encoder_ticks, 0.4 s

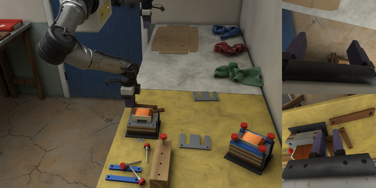R joints 67 88 -109 129 59 -59 52, 272 -415 83, 0 0 -100, 3 100 0, 19. L joints -19 62 7 144 63 -103 44, 262 364 179, 0 0 -100, 0 -100 0, 94. Torso joints 406. Base. Camera 488 -1437 793, -13 83 -54, 99 13 -4
2809,3044,805,3517,2722,1378,2642,19,1831,2755,2131,3684,2769,875,2550,94,406,0,0,2048

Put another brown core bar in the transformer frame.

2806,3062,811,3489,2745,1392,2595,0,1831,2755,2130,3684,2769,874,2551,94,406,0,0,2048
